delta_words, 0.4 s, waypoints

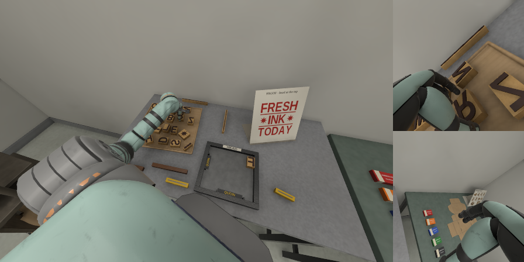R 473 13 63, 0 100 0, 97 0 25, 81, tips 13 -10 103, 18 89 104, 3 90 105. L -107 558 560, 1 100 0, -8 0 -100, 37, tips 12 -5 105, 12 -73 105, 5 -36 62. Base. Head 35 50. Camera 1472, -2 79 62, 100 2 0

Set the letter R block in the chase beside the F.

R right 0 L down 8 open 1t500500500i500500500m500500500 B500500500 E500500
